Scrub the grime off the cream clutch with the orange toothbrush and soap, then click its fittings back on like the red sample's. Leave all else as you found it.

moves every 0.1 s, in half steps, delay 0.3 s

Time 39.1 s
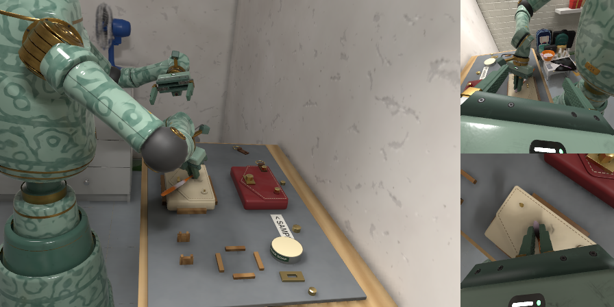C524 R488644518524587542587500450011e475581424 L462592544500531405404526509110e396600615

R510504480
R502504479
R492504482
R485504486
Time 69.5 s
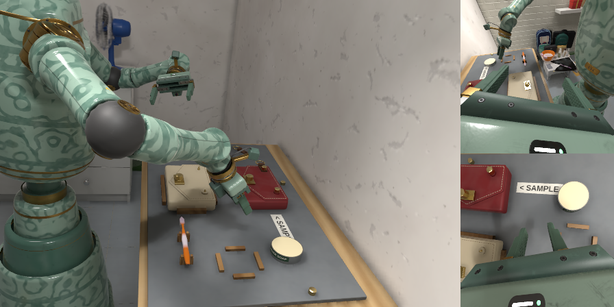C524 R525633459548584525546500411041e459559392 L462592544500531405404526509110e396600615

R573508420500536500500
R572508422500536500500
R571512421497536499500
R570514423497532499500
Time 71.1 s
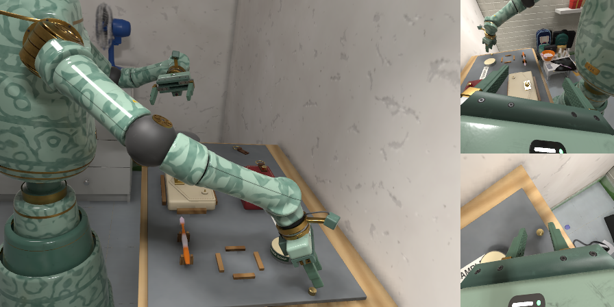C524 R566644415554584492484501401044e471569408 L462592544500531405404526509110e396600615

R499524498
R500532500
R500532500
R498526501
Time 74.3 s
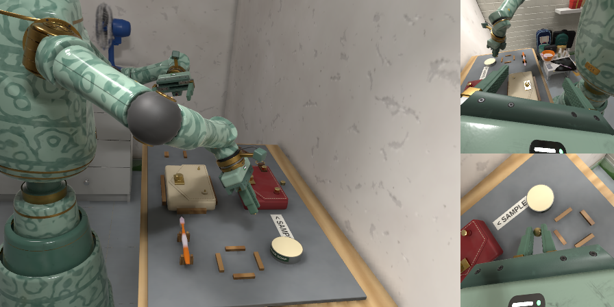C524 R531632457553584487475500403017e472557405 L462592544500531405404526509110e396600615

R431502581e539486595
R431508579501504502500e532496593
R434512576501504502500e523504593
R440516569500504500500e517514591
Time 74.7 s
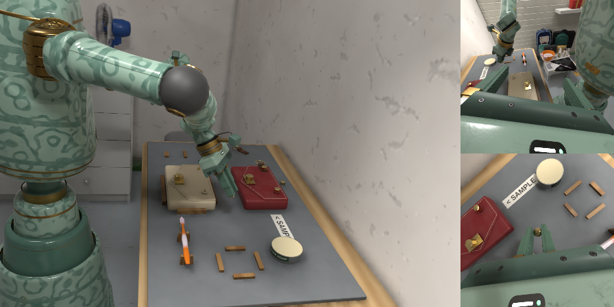C524 R515631476553583484471500404017e482548421 L462592544500531405404526509110e396600615

R451524558e510518577
R466530538e504520558
R481522521e502514531
R494512506e499508511
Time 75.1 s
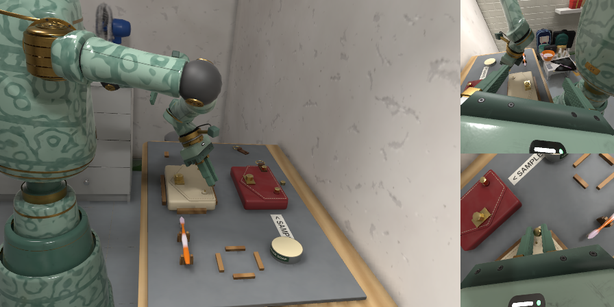C524 R502634492552583482468500405017e488549441 L462592544500531405404526509110e396600615

Re500502500
R500500500
hold
hold
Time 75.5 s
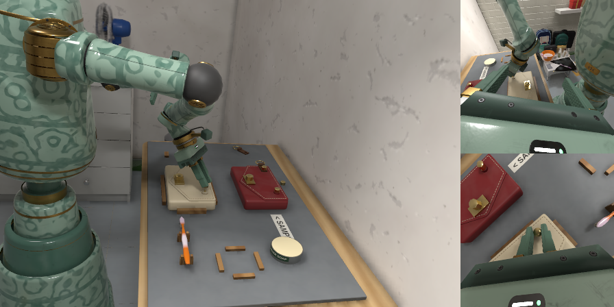C524 R499638496552584482468500405017e489552449 L462592544500531405404526509110e396600615

hold
R499506498
R501512497500502500500
R501514497e499504504
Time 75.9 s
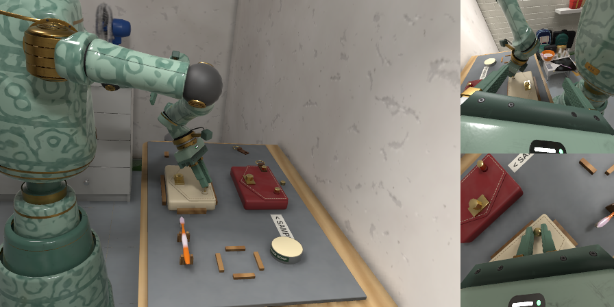C524 R499639496552584482468500405017e489552449 L462592544500531405404526509110e396600615

R500512500e500500506
R498512501e500502506
R500512500e500504506
R500506500
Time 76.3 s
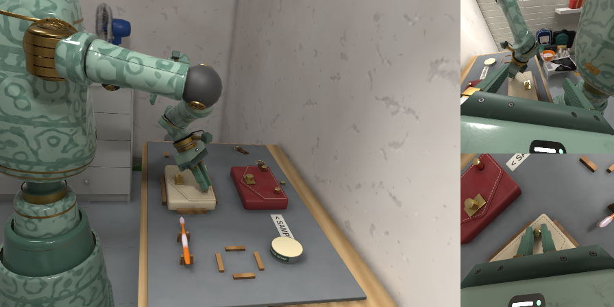C524 R499641496552584482467500406017e489553449 L462592544500531405404526509110e396600615

hold
hold
R500508500
R500510500
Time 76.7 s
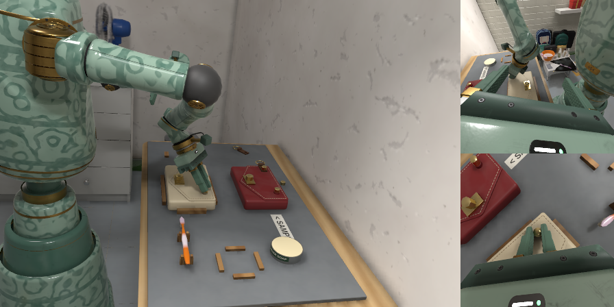C524 R499642496552583482467500406017e489553451 L462592544500531405404526509110e396600615

R500514500
R500516500
Re499506504
R500516500
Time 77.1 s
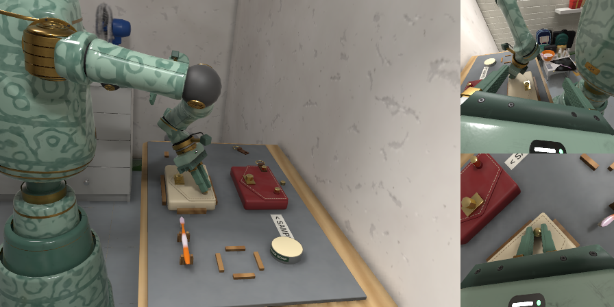C524 R499642496553583482467500406017e489554451 L462592544500531405404526509110e396600615

hold
hold
R499518498
R499522498
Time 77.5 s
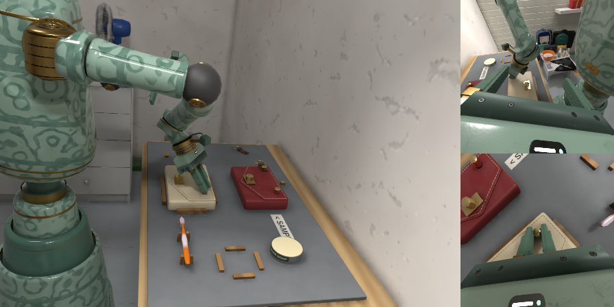C524 R499643496553583481467500406017e489553452 L462592544500531405404526509110e396600615

hold
hold
hold
R500510500
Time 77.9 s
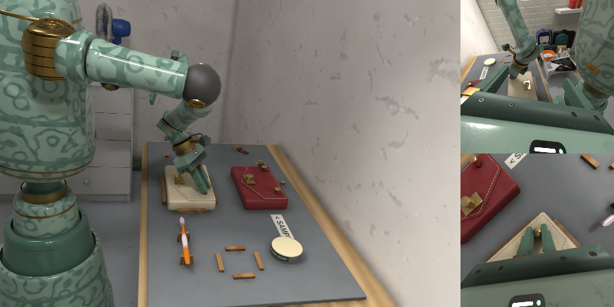C524 R499643496553583482467500406017e489554452 L461592544500531405404526509110e396600615

R500502500501500502510
R500500500501500502509
hold
R497498499
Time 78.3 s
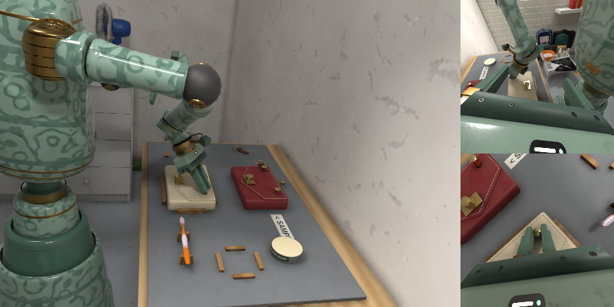C524 R499643496553583482467500406019e489554452 L462592544500531405404526509110e396600615

R497496499
R500480500
R500466500
R502474499
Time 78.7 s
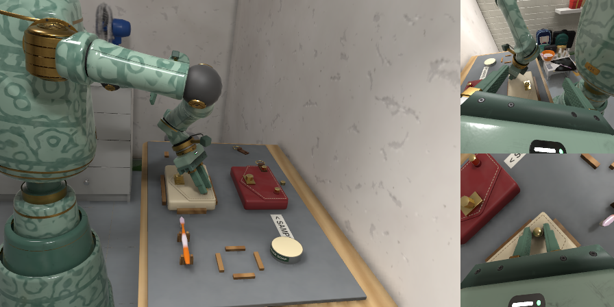C524 R498643496552583482467500406026e489554452 L462592544500531405404526509110e396600615

R504492499
hold
hold
R499500498500500500474
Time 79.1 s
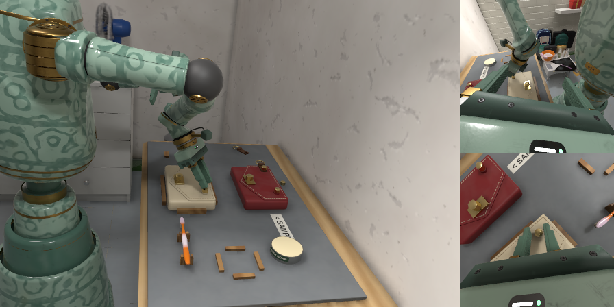C524 R499639496552583482467500406026e489550450 L462592544500531405404526509110e396600615

hold
hold
hold
hold
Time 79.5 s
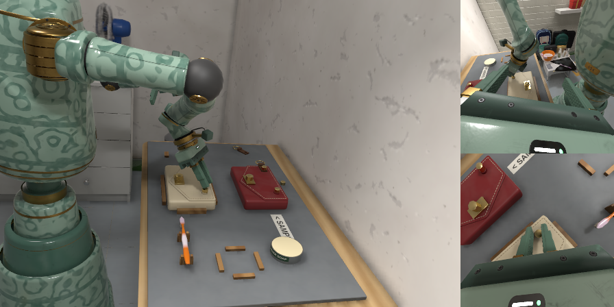C524 R499639496552583482467500406017e489550450 L462592544500531405404526509110e396600615

R498506501
R498512501
R500516500
R500516500
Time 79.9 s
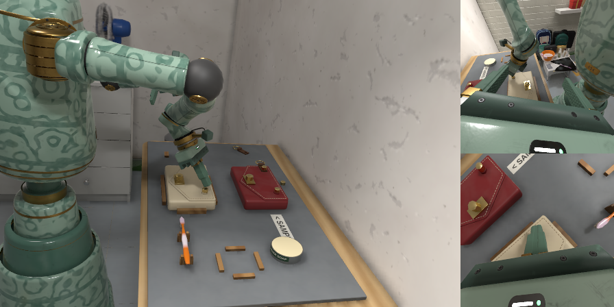C524 R499639495552583482467500406000e489550450 L462592544500531405404526509110e396600615

R500522500
R499526498e500512506
hold
hold
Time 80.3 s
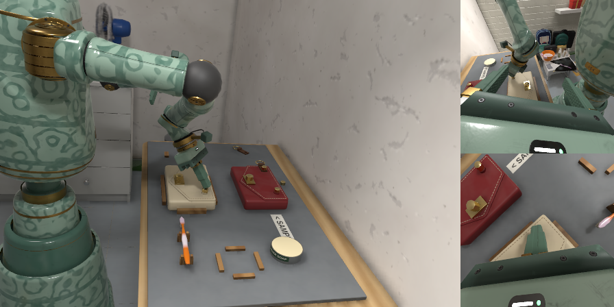C524 R499640496553583481467500406000e489552451 L461592544500531405404526509110e396600615

hold
hold
R500530500
hold
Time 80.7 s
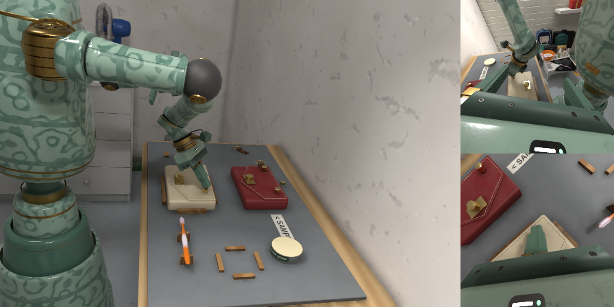C524 R499640496554582481467500406000e489551452 L461592544500531405404526509110e396600615

R500532500
hold
hold
R499516498
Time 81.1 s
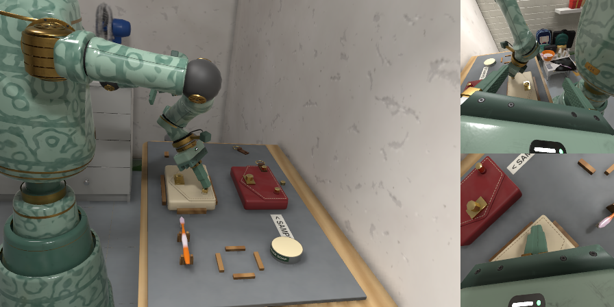C524 R499640496554582481466500406000e489551452 L461592544500531405404526509110e396600615

R499502498502498506526
R500496500
R500496500
R496498501
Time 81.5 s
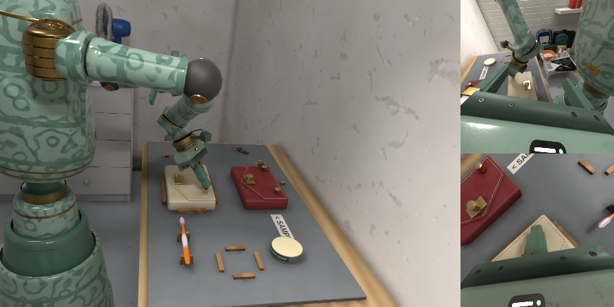C524 R499640496553582481467500406000e489551452 L462592544500531405404526509110e396600615

R494508502
R496514501
R497516499
hold
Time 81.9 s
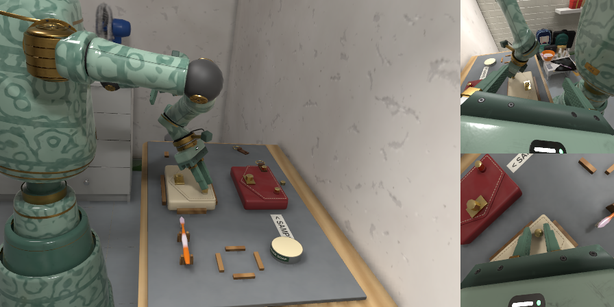C524 R499640496552583482467500406026e489551451 L462592544500531405404526509110e396600615

hold
R500500500
R500500500500500500474
hold
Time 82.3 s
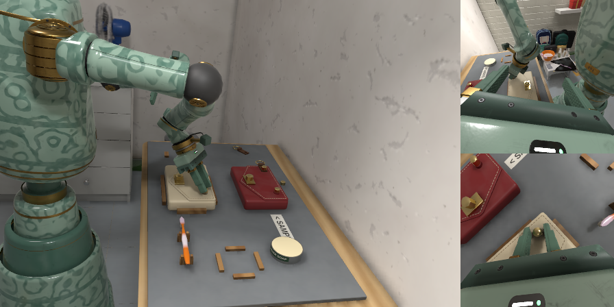C524 R498642496552583482467500406026e489553452 L462592544500531405404526509110e396600615

hold
hold
R500498500
R500494500
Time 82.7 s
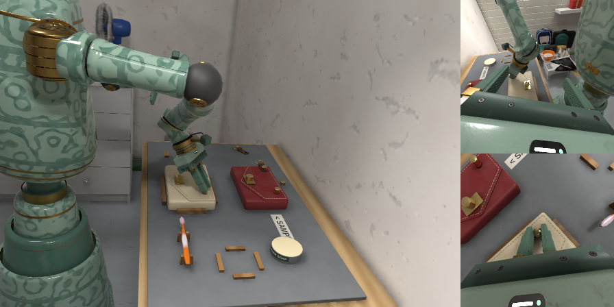C524 R498642496552583482467500406017e489553452 L462592544500531405404526509110e396600615

hold
hold
R500496500
hold
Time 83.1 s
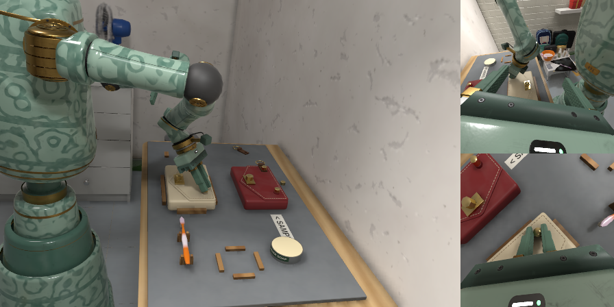C524 R498642496552583482467500406017e489552452 L462592544500531405404526509110e396600615

hold
R500500500
R500502500500500500510
hold
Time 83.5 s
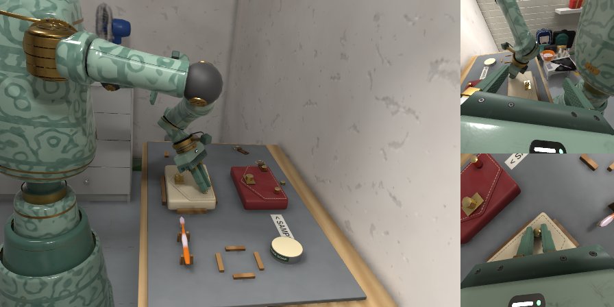C524 R498642496552584482467500406017e489552452 L462592544500531405404526509110e396600615

R497500499
R497500499
R497496499
R500474500
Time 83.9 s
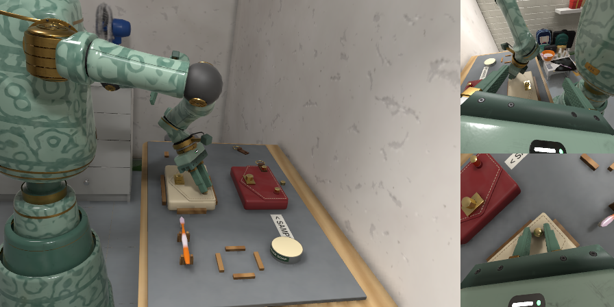C524 R499642496552584482467500406027e489552452 L462592544500531405404526509110e396600615

R500452500
R498442501
R498448501
R499468498
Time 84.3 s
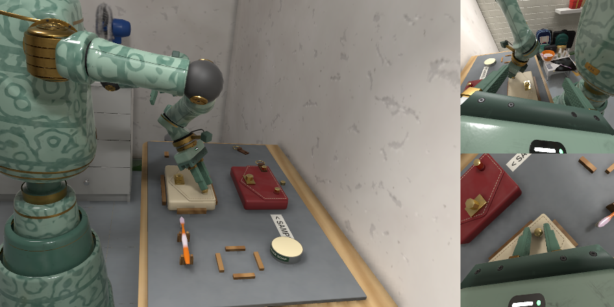C524 R499640496552583482467500405027e489551451 L462592544500531405404526509110e396600615

hold
hold
hold
B500500497
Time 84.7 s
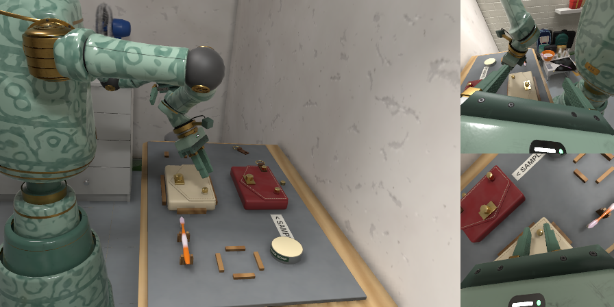C524 R498630496552584482467500405027e489544449 L462592544500531405404526509110e396600615

B500500489
B500500478
B500500466
B500500455
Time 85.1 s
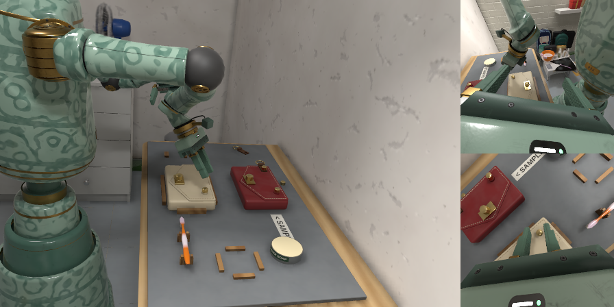C524 R498630495552583481467500406027e489544448 L462592544499531405404526510110e397600615

B500500446
B500500437
B500500430
B500500425
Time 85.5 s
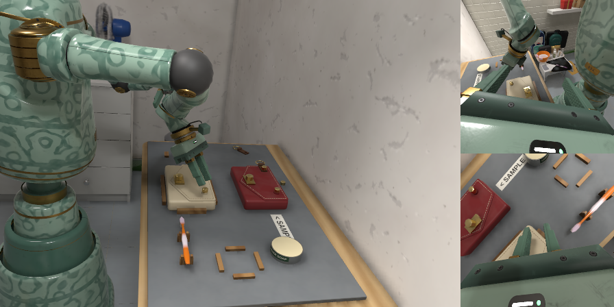C524 R497630481549583476456499410027e483544438 L466592534488531406406526520110e407600612

B500500422
B500500422
B500500423
B500500425
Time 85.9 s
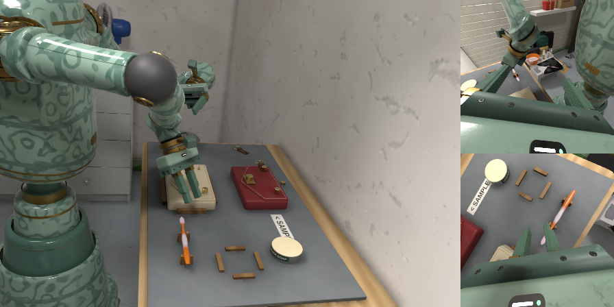C524 R489630456543584466438500421027e468544417 L470592514469531410412526540110e429600603

B500500431
B500500436
B500500444
B500500453
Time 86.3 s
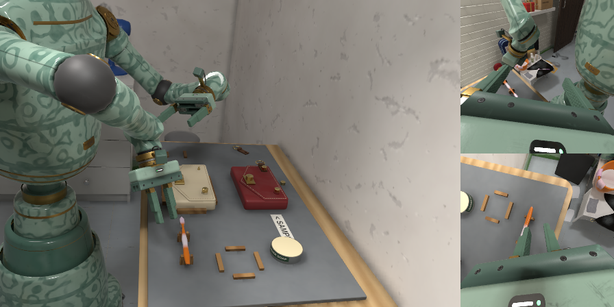C524 R475630431534584457422500437027e445544398 L470592492449531420423526559110e450600588

B500500464
B500500476
B500500488
hold
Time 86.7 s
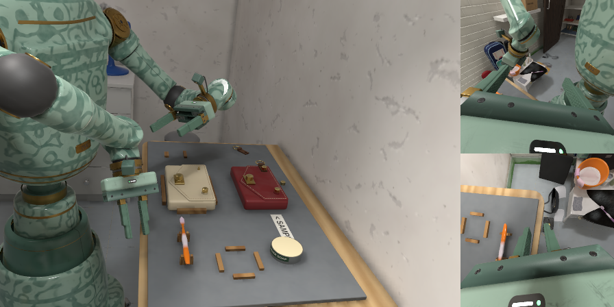C524 R463630416527584452413500451027e426544388 L467592477437531429434526570110e463600574

hold
hold
hold
hold
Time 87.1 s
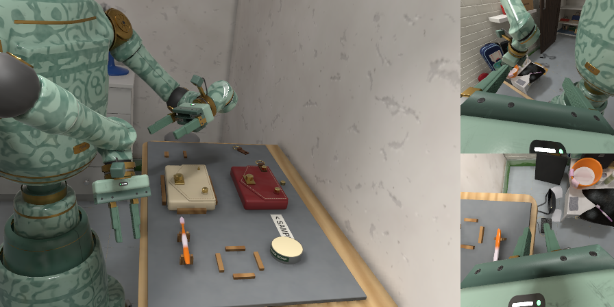C524 R460630414525584451412500453027e421544386 L466592474435531431436526572110e467600570

L503504501502500499500
L507512502506498500500e507488508
L514524504513494502500e514478519
L525538511520492502500e522468529
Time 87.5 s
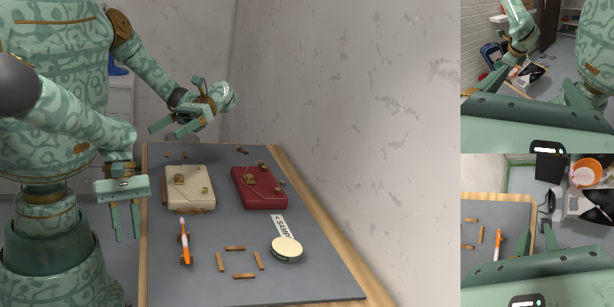C524 R460630414525584451412500453027e421544386 L466592474435531431436526572110e467600570

L538550519525486505500e526456536
L554562531531480505500e525446545
L570574549535472506500e523436552
L588582571537464505500e519428559
